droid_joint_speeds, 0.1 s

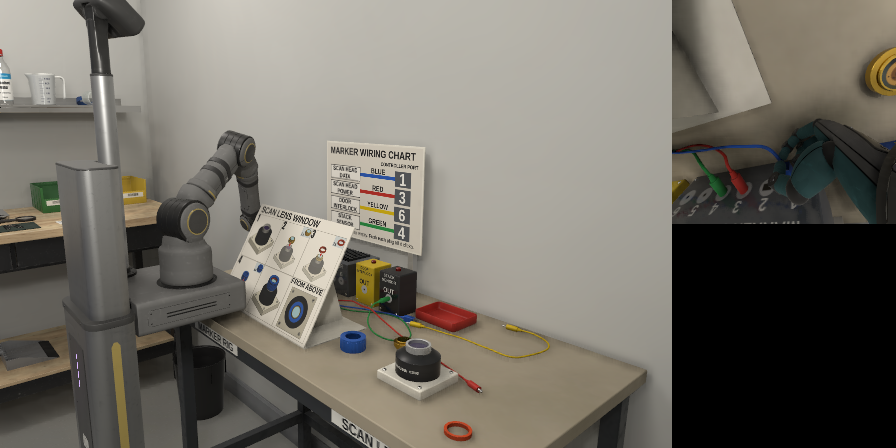R joints -16 45 21 106 -69 61 -27, 450 75 43, 41 -88 -22, 0 24 -97, 0, tips 15 30 90, 17 45 91, 6 37 60. Torso joints 595. Base. Camera -477 -1249 531, 62 75 -21, 77 -64 0

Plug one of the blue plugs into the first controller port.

[0.01, 0.04, -0.01, -0.09, 0.01, 0.01, -0.07, 1.00, -0.005, -0.016, 0.014, 0.001, 0.010, 0.004, 0.000, 0.000, 0.000, 0.000, 0.000, 0.000, 0.00]
